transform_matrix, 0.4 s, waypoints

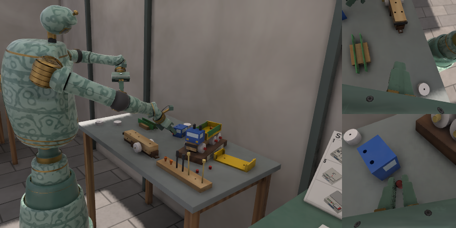R 666 27 51, 67 23 -71, 32 -95 0, 13. L 401 317 225, 1 -64 -77, -100 -1 0, 0. Base. Camera 257 -1472 658, 24 92 -31, 97 -24 4
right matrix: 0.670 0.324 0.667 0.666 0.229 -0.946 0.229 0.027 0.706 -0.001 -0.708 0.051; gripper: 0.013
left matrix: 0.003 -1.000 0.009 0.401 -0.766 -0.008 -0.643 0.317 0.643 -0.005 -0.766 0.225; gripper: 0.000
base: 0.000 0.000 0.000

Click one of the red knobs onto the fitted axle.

right matrix: 0.669 0.324 0.669 0.665 0.228 -0.946 0.230 0.026 0.708 -0.001 -0.707 0.052; gripper: 0.000
left matrix: 0.002 -1.000 0.011 0.399 -0.767 -0.009 -0.642 0.316 0.642 -0.007 -0.767 0.225
base: -0.039 -0.023 0.003
